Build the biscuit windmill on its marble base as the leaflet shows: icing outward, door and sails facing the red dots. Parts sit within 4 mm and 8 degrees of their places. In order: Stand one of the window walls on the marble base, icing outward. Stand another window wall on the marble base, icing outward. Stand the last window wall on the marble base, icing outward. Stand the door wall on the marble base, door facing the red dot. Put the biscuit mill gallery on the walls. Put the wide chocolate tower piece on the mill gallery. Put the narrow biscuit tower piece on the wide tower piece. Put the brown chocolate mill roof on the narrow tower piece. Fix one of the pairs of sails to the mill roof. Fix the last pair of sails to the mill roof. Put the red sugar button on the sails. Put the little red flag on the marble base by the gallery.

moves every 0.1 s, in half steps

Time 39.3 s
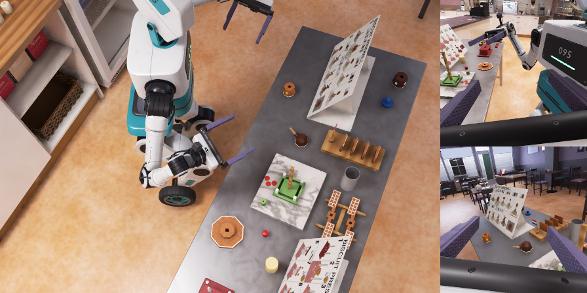C562 R493857450583516554549526417128e401910433 L493844551458525413410480538128e474875643

hold
R500496500 L500496500
R500484500e500484500 L500484500e500484500
R500468500e500468502 L500468500e500468500
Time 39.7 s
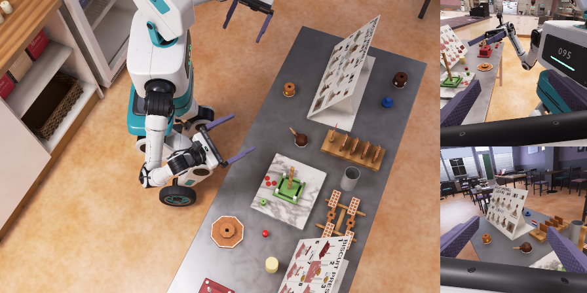C562 R493856450583516554549527417128e401908432 L493843551457525413410480538128e474873643

R500456500e500458498 L500456500e500458500
R500450500e504454493 L500452500e502454498
R500452500e501456494 L500452500e502456498
R500458500e500458498 L500456500e502458500
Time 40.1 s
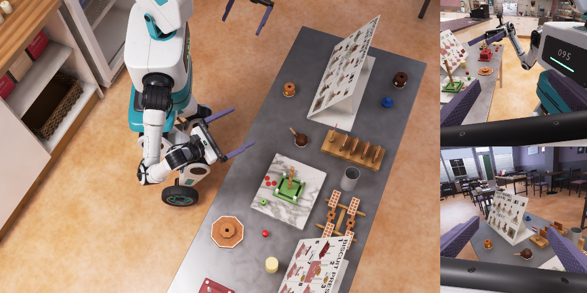C562 R493844450583516554549526417128e401898431 L493831551458525413410480538128e475863643

R500462500e500462502 L500462500e500460500
R500460500e500460500 L500460500e500460500
R500460500e500460500 L500460500e500460500
R500462500e500462502 L500462500e500460500
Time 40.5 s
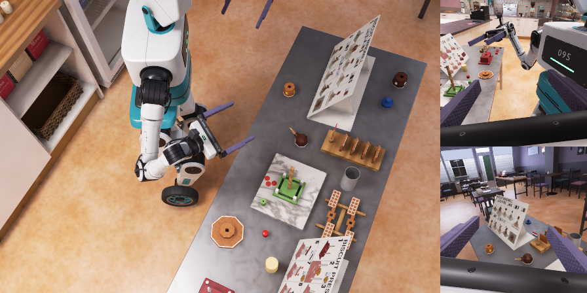C562 R493835450583516554549526417128e401889431 L493822551458525413410480538128e475854643

R500470500e496466509 L500470500e496466501
R500484500e495478513 L500484500e493478503
hold
hold
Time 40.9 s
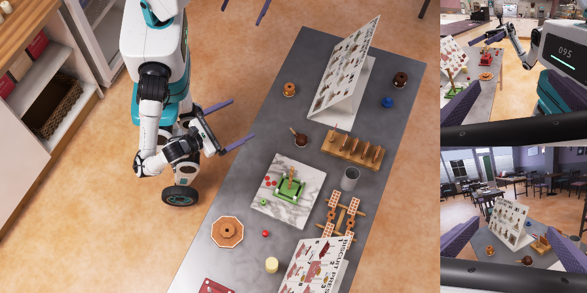C562 R493832450583516554549526417128e400884433 L493819551458525413410480538128e474849643

hold
hold
hold
B502500496
B507500485
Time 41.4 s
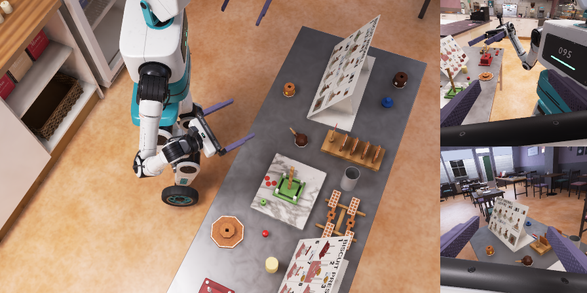C562 R493832450583516553548526417128e400884433 L493819551457525413410480539128e475849643

B513500470
R500500498 B519499456
R500500498 B524499445
B528498437
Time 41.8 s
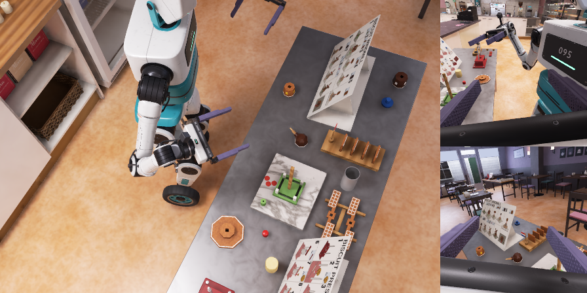C562 R489832439589516542537526411128e395884434 L502819539447525419415480550128e496849633

R500500498 L500500498 B530498432
B531498430
B530498431
B528498437
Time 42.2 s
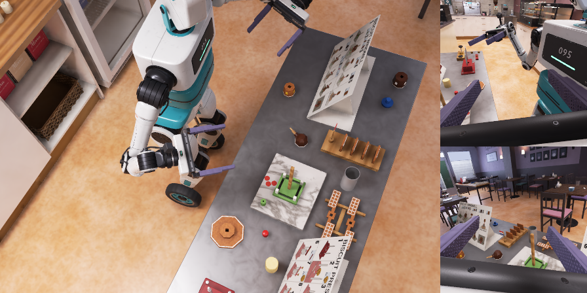C562 R480832421596516522518526405128e387884436 L514819516430525433428480567128e528849609

B524499445
B519499456
R500500502 L500498502 B513500469
B507500484
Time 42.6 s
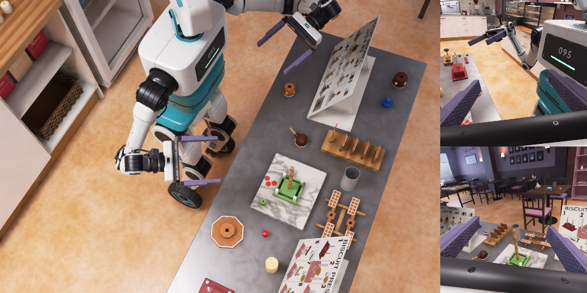C562 R472832411598516508504526404128e382884439 L519819500422525443438480576128e546849590

R502500502 B502500493
R502498502 L499500504 B501500490
L500500502 B503500478
B505500465
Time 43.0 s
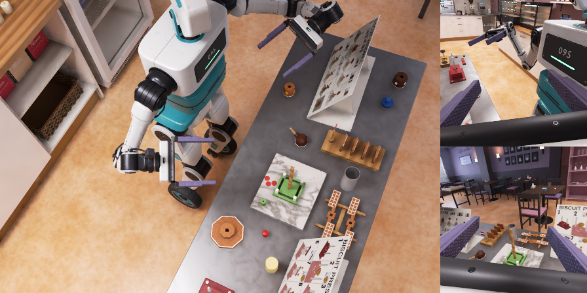C562 R468832409599516504500526404128e380884441 L519819496420525446441480579128e549849585

R498502498 L501500496 B506500455
B508500446
B509499438
B509499431
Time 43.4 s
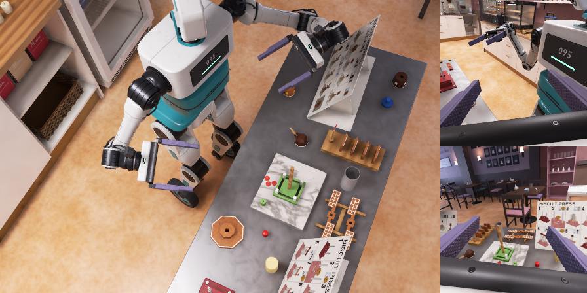C562 R451832404598516488484526405128e369884449 L516819481412525460455480587128e560849564

L498500498 B510499427
B510500425
R500500500 B510500425
B510499427
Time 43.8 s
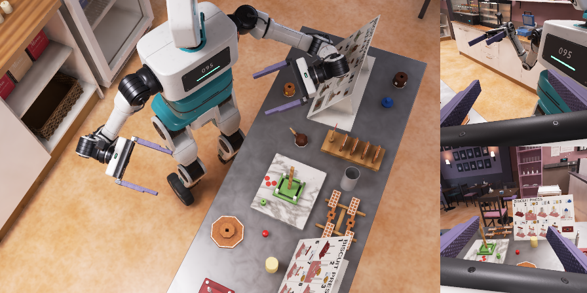C562 R426832401593516466463526411128e356884464 L506819461405525482477480595128e569849532

B510499430
B509499435
B508500442
B507500450
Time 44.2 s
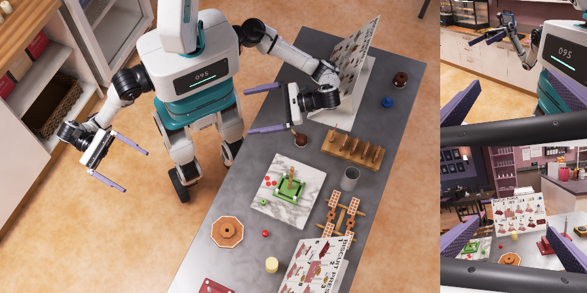C562 R403832403584516448446526420128e348884479 L494819446403525502496480598128e570849502

B505500460
R502500498 L502500500 B504500471
B502500482
hold
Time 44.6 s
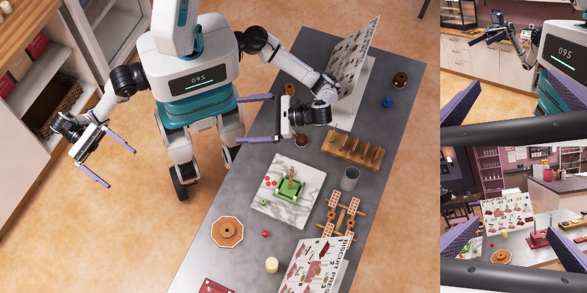C562 R394832405579516440438526426128e346884487 L488819440404525510505480598128e568849488

R502498500
L502500502
hold
hold
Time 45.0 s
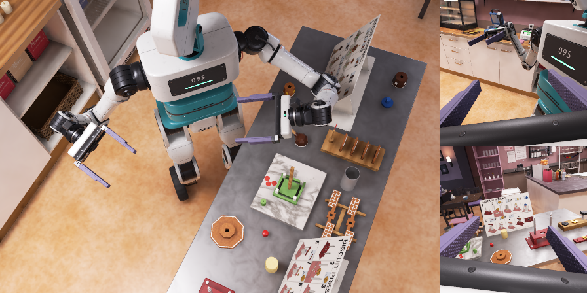C562 R393832405578516440438526426128e346884487 L488819440404525511506480598128e569849489

L500496500500500500484
L500472500
L500444500500500500460
L500422500500500500460
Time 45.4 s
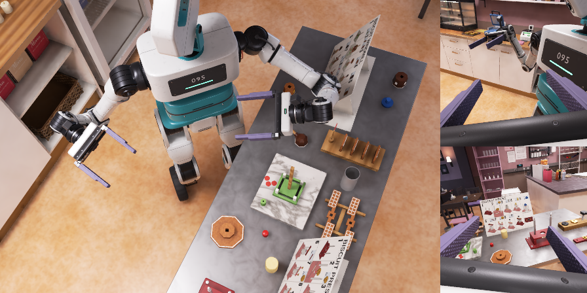C562 R393832405578516440438526426128e346884487 L488812440404525511505480598111e568846486

L500410500500500500460
L498404500500500500473
L498402500500500500468
L500404500
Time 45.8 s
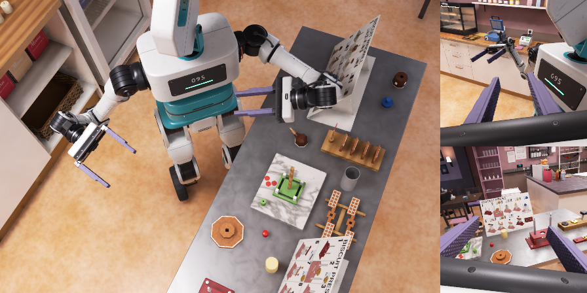C562 R393832405578516440438526426128e346884487 L488792440404526511506480598042e567832478

L500408500500500502485
L500426500
L498446500
L498472500
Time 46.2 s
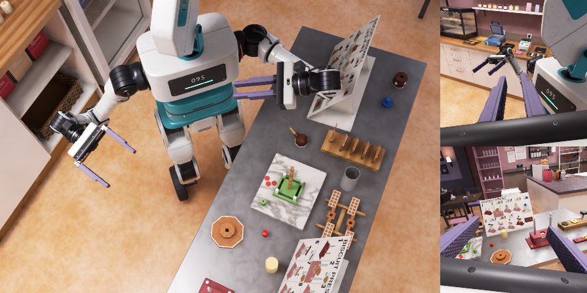C562 R393832405578516440438526426128e346884487 L488775440404526511506480598027e563820472

L500492500
hold
hold
hold
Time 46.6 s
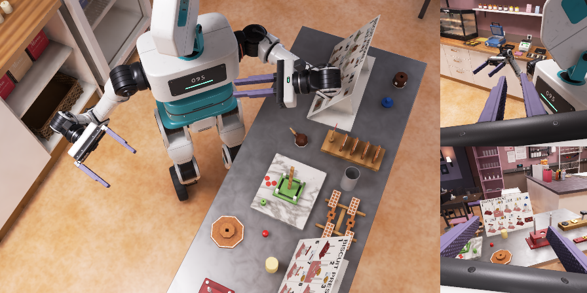C562 R393832405578516440438526426128e346884487 L488774440404525511506480598027e563820472

L504506493500496500500
L514518474502490500500
L530536449504482501500e520516523
L547560424506472499500e529520535
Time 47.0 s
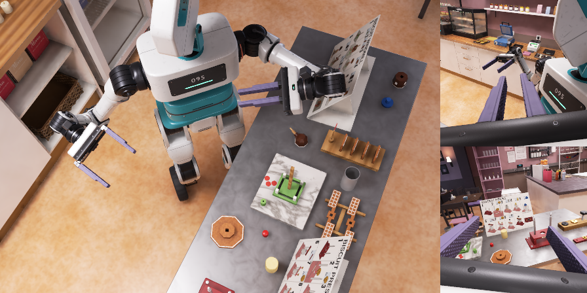C562 R393832405578516440438526426128e346884487 L493780432403525501496478598027e565822475

L568588406507464495500e536530551
L593618395510458494500e540534562
L619650397511452488500e541534573
L646680411513448480500e541532585
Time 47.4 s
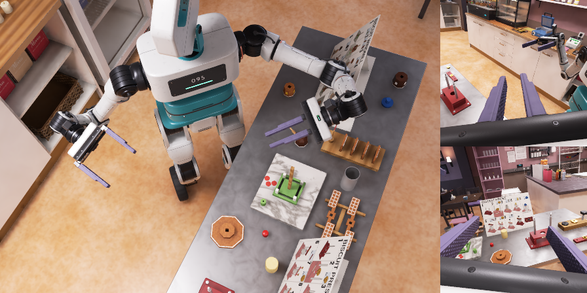C562 R393832405578516440438526426128e345884487 L516809409410532472462473588027e574829488

L669706437516446473500e539524601
L690726474518448465500e534518606
L701734517521454460500e526510606
L706728561524460456500e518502604
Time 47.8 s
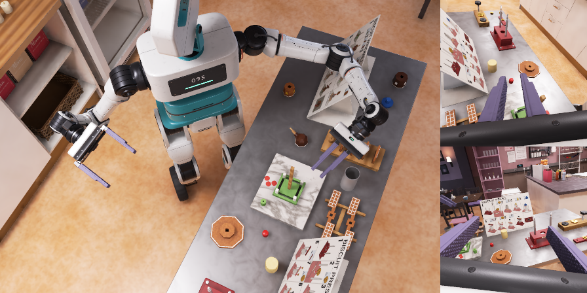C562 R393832405578516440438526426128e346884487 L559859408437559449427476564027e581833510

L701710603527466453500e513490601
L685684635531474453500e506480593
L664652650530480457500e503474579
L639618649529486461500
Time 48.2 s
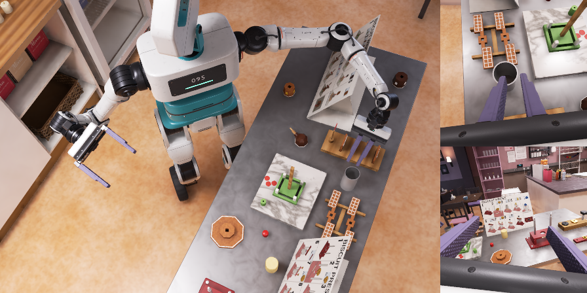C562 R393832405578516440438526426128e345884487 L598898439470585457411492545027e582830531

L611584637525492469500
L582556612522496476500
L551534577516498483500
L523514536508498492500
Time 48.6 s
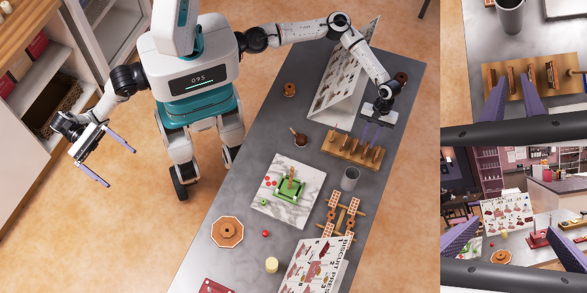C562 R393832405578516440438526426128e345884486 L613909460486594468409500542027e581826540

L506504510
hold
hold
hold
L503514497500504500497
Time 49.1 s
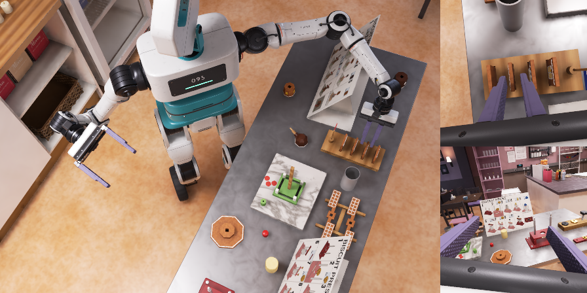C562 R393832405578516440438526426128e345884486 L614909461486594469409500542027e581825541

L507530497500506500500
L504536499
L502530498
L500518500
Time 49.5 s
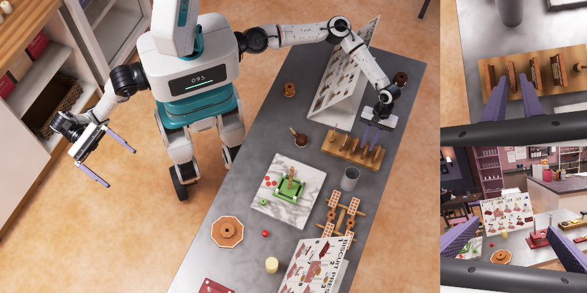C562 R393832405578516440438526426128e345884486 L615916460485594469410500544024e581828538

L500506500500500498497
hold
L500498500500500500497
hold
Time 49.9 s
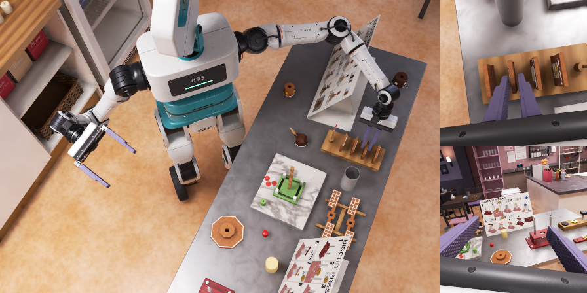C562 R393832405578516440438526426128e345884486 L615916460485594469410500544018e581829538

L500500500500500500497
hold
L500500500500500500497
hold
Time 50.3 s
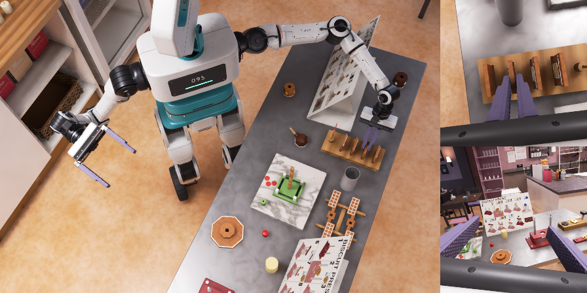C562 R393832405578516440438526426128e345884486 L615917460485594469410500544012e581829538

L500500500500500500497
hold
L500500500500500500497
hold
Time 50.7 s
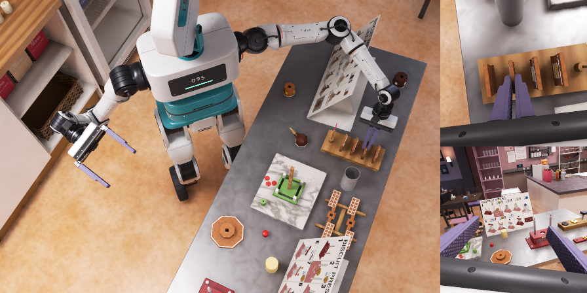C562 R393832405578516440438526426128e345884486 L615916460485594469410500544006e581829538

hold
hold
L500480500
L500454498500500500507
L498428498
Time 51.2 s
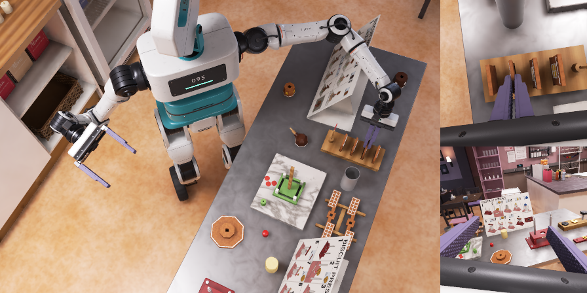C562 R393832405578516440438526426128e345884486 L615912460486594469410500544006e581827539

L497410493
L495398485
L488398473
L478414450
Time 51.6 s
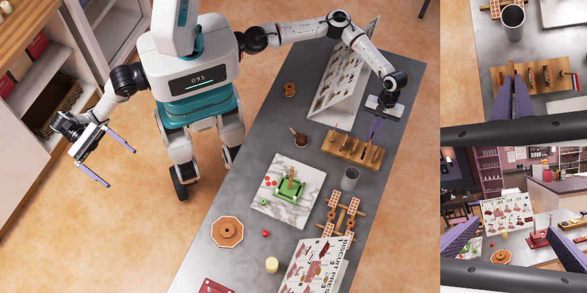C562 R393832405578516440438526426128e345884487 L613890457486594469410501544006e581824540

L469438428
L460468411
L452490403
L440500407e500512433
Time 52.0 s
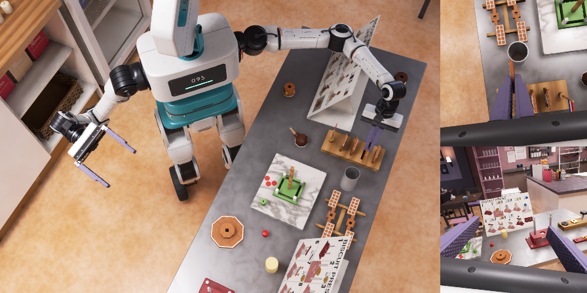C562 R393832405578516440438526426128e345884487 L605881438485594470410500544006e583829526

L429500415
L418500427
L409502437
L402500450
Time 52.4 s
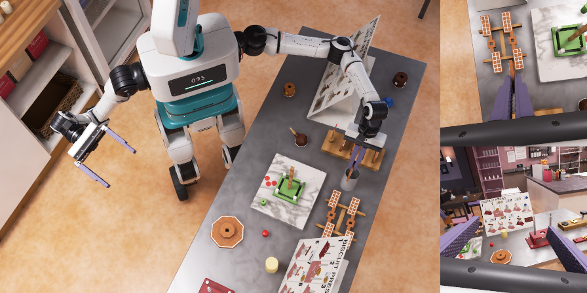C562 R393832405578516440438526426128e345884487 L587881421486594469410500543006e582831514

L396500463
L392500480500502502500
L391502493
L393508503
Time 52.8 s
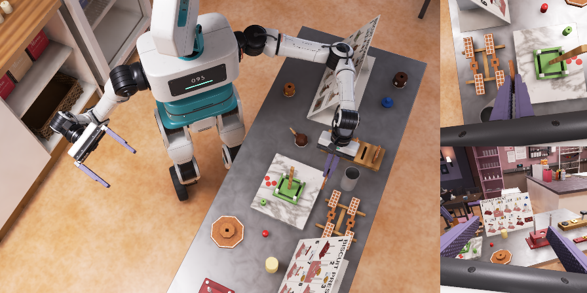C562 R393832405578516440438526426128e345884487 L563881416486594469410501544006e581833510

L398522508
L418554509
L445580506
L471578504
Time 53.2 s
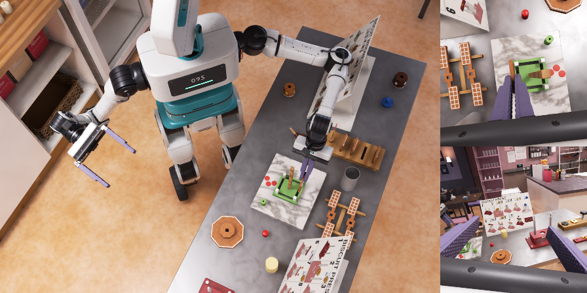C562 R393832405578516440438526426128e345884487 L545892417485594469410500544006e580837508

L489562502
L500536502
L502514502
L500504500
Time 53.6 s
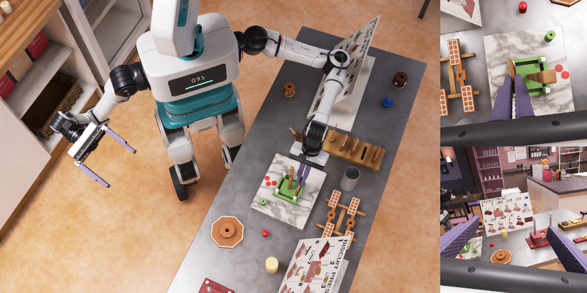C562 R393832405578516440438526426128e345884487 L544901417485594469410500544006e579840509

L500502500
hold
hold
L502500502
L505500505
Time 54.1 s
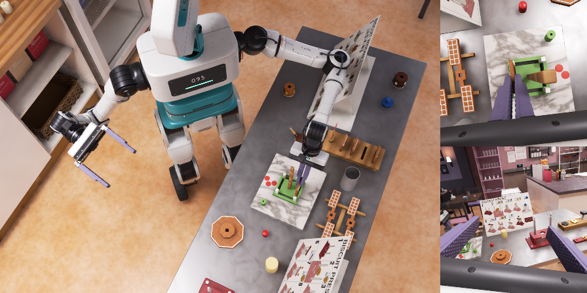C562 R393832405578516440438526426128e345884487 L544902417485594469410500544006e579840509

L505502505
L501506504502502500500
L500510502
L500512500500500498500
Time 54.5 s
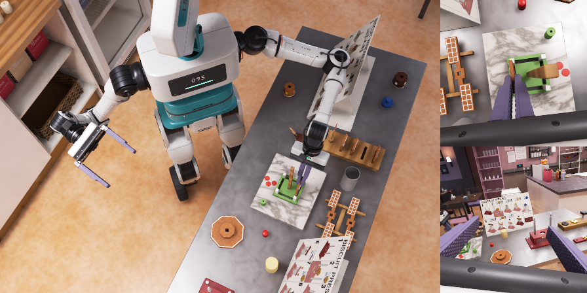C562 R393832405578516440438526426128e345884487 L545903418484594470411499545006e579840510

L500512500
L500510500
L500510500
L500510500
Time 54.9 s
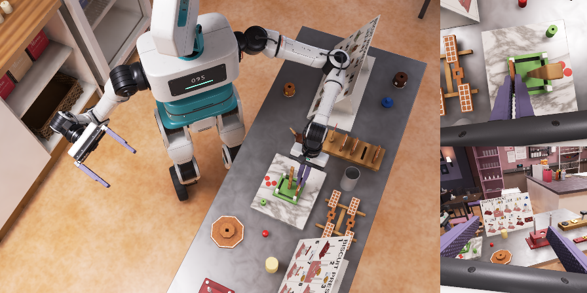C562 R393832405578516440438526426128e345884487 L545906418485594470411500545006e579841510

L500510500
L500510500
L500510500
L500512500
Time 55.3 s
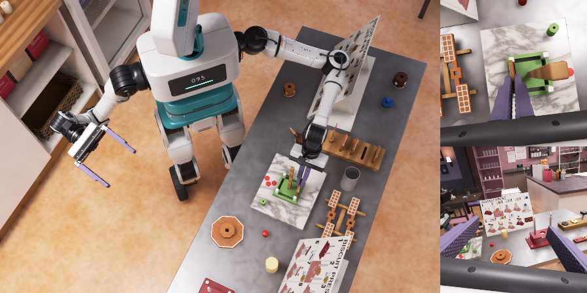C562 R393832405578516440438526426128e345884487 L545908418485594470411500545006e579842510

L500512500
L500510500
L500510500
L500510500
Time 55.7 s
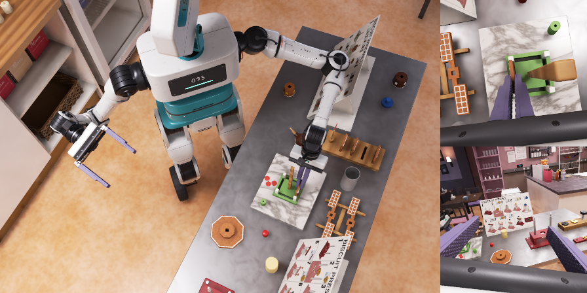C562 R393832405578516440438526426128e345884487 L544910418485594470411500545006e578843510

L502510500
L502510500
L500508500
hold
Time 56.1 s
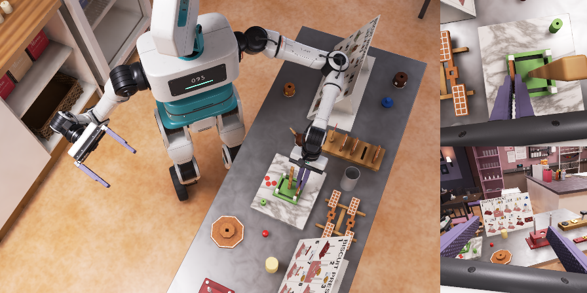C562 R393832405578516440438526426128e345884487 L545912418485594470411500545006e578844510

L500500500
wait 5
L500500500500500500511
hold
hold
hold
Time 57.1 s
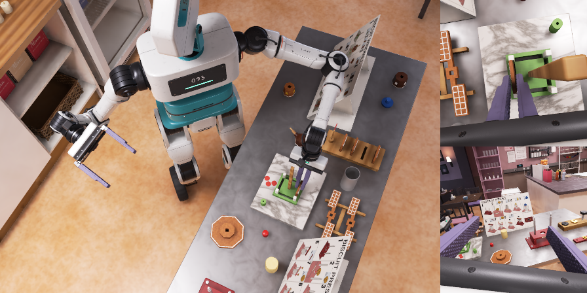C562 R393832405578516440438526426128e345884487 L545912418485594470411500545017e578844510

L500498500
L500482500
L500462500
L502446502505486503500
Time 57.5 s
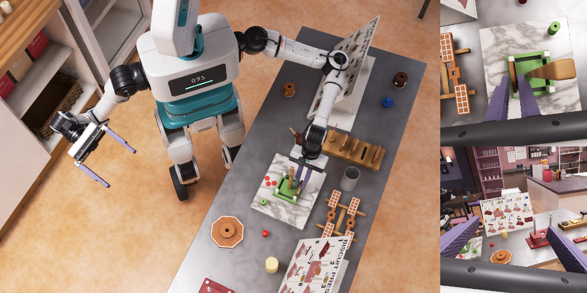C562 R393832405578516440438526426128e345884487 L545908418485594470411500545017e579842510

L505434505511468506500
L514434511517454508500
L527440518521446509500
L537460527521442509500
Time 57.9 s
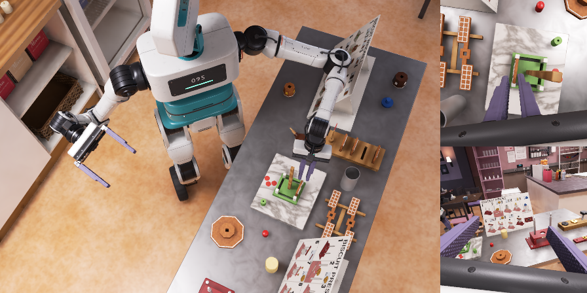C562 R393832405578516440438526426128e345884487 L548894421488596476401491513017e579838508

L546480533519440506500
L550492535518440504500
L550498535518440504503
L548500535518440502500
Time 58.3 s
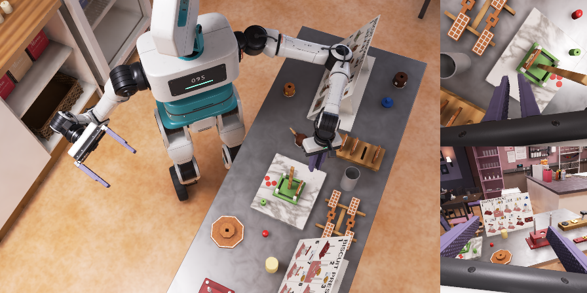C562 R393832405578516440438526426128e345884487 L559891429493599485407488466017e581835511

L546500533516440500504
L546500533515438499500
L546500533515438497500
L544502532515440495500
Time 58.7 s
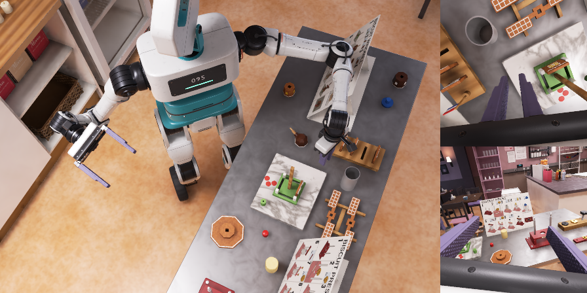C562 R393832405578516440438526426128e345884487 L568891435497600493429493430021e581834514

L545500530513440495503
L544500532512438492500
L544500532512438492500
L544500532512440490500
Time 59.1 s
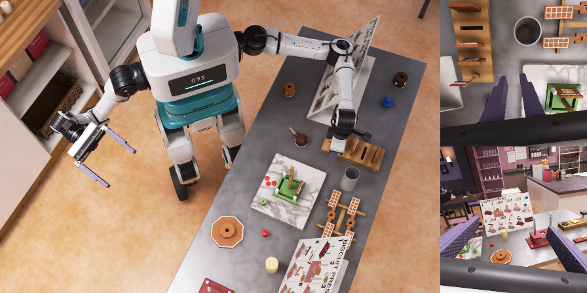C562 R393832405578516440438526426128e345884487 L579891444502600504475505403024e582833515

L545498530511440488500
L544500532509440488500
L546500535509440486503
L548500535508440483500
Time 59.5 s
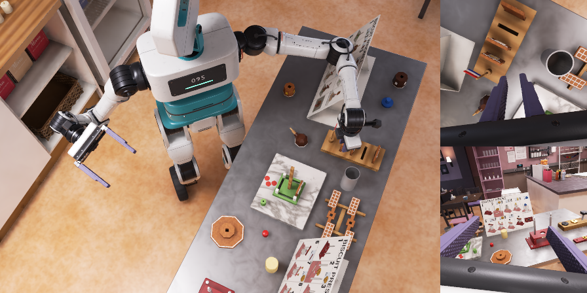C562 R393832405578516440438526426128e345884487 L589891451507599514522512403024e582833516

L548500533508440483500
L550506535506440481500e502494502
L548514535506440481500e501496504
L541534529505442479500e500504502
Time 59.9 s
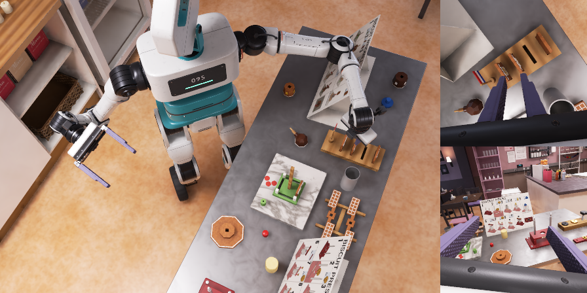C562 R393832405578516440438526426128e346884487 L599893459511597523565510425027e582832518

L530554523505444479500
L519560514504452480500
L509554506501466484500
L502534502500482490500
